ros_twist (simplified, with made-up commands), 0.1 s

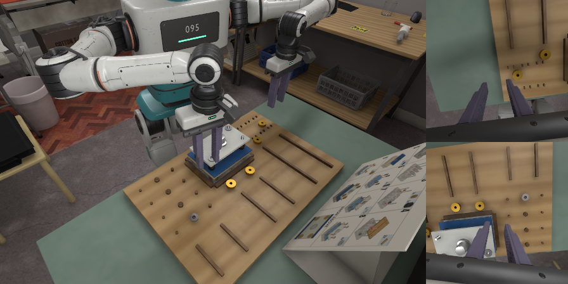R 508 -150 138, 0 0 -100, -5 -100 0, 33. L 359 212 103, 0 0 -100, 20 -98 0, 42. Base. Camera 890 -369 619, -62 38 -69, 51 86 1

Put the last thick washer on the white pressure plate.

right_twist: {linear: {x: 0.139, y: -0.155, z: -0.090}, angular: {x: 0.00, y: 0.00, z: 0.00}}
right_gripper: {position: 0.035}
left_twist: {linear: {x: 0.000, y: 0.000, z: 0.000}, angular: {x: 0.00, y: 0.00, z: 0.00}}
left_gripper: {position: 0.042}
cmd_vel: {linear: {x: 0.000, y: 0.000}, angular: {z: 0.00}}
